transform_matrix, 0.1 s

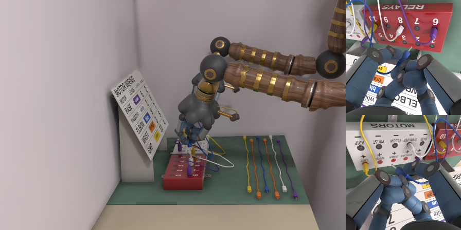R 665 -236 148, 32 36 -87, 54 68 49, 0, tips 0 17 150, 16 -2 179, 0 -24 112, -12 4 177. L 673 59 146, 33 -37 -87, -55 68 -49, 0, tips 0 -17 151, 16 0 180, 0 25 111, -11 0 177. Base. Camera 522 1474 600, 14 -96 -25, -99 -12 -6
right matrix: -0.774 0.544 0.325 0.665 0.633 0.683 0.365 -0.236 -0.023 0.488 -0.873 0.148; gripper: 0.000; thumb: 0.000 0.017 0.150; index: 0.016 -0.002 0.179; middle: 0.000 -0.024 0.112; ring: -0.012 0.004 0.177
left matrix: -0.769 -0.547 0.331 0.673 -0.639 0.676 -0.367 0.059 -0.023 -0.493 -0.870 0.146; gripper: 0.000; thumb: 0.000 -0.017 0.151; index: 0.016 0.000 0.180; middle: 0.000 0.025 0.111; ring: -0.011 0.000 0.177
base: 0.000 0.000 0.000

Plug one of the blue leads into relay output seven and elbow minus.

right matrix: -0.721 0.577 0.383 0.668 0.693 0.604 0.394 -0.221 -0.004 0.550 -0.835 0.130; thumb: 0.000 0.021 0.146; index: 0.012 -0.002 0.177; middle: 0.000 -0.026 0.114; ring: -0.007 0.003 0.175
left matrix: -0.716 -0.584 0.382 0.679 -0.698 0.602 -0.388 0.050 -0.003 -0.545 -0.839 0.127; thumb: 0.000 -0.021 0.147; index: 0.009 0.000 0.176; middle: 0.000 0.026 0.113; ring: -0.004 -0.001 0.174
